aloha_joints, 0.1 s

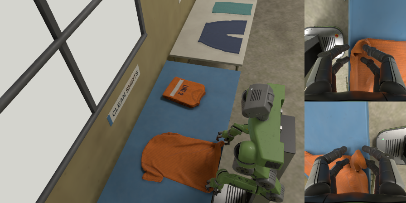R joints -9 -63 14 137 148 78 -1, 229 -215 867, 40 -10 -91, -90 15 -41, 35, tips 18 -27 146, 18 24 146, -18 25 146, -18 -24 146. L joints -5 -53 13 134 150 95 -24, 234 190 844, 25 0 -97, 97 0 25, 31, tips 18 25 146, 18 -22 146, -18 -22 147, -18 22 146. Torso joints 772. Base. Camera 189 927 2710, 30 -58 -76, -94 -31 -13
[-0.090, -0.917, 0.223, 2.331, 2.613, 1.665, -0.414, 0.24, 0.018, 0.025, 0.146, 0.018, -0.022, 0.146, -0.018, -0.022, 0.147, -0.018, 0.022, 0.146, -0.149, -1.100, 0.245, 2.388, 2.587, 1.355, -0.017, 0.28, 0.018, -0.027, 0.146, 0.018, 0.024, 0.146, -0.018, 0.025, 0.146, -0.018, -0.024, 0.146, 0.772, 0.000, 0.000, 0.000]

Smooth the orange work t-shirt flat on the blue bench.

[-0.090, -0.917, 0.223, 2.331, 2.613, 1.666, -0.414, 0.33, 0.018, 0.029, 0.146, 0.018, -0.028, 0.146, -0.018, -0.028, 0.147, -0.018, 0.028, 0.146, -0.149, -1.100, 0.245, 2.388, 2.587, 1.355, -0.017, 0.38, 0.018, -0.031, 0.146, 0.018, 0.031, 0.146, -0.018, 0.031, 0.146, -0.018, -0.031, 0.146, 0.772, 0.000, 0.000, 0.000]
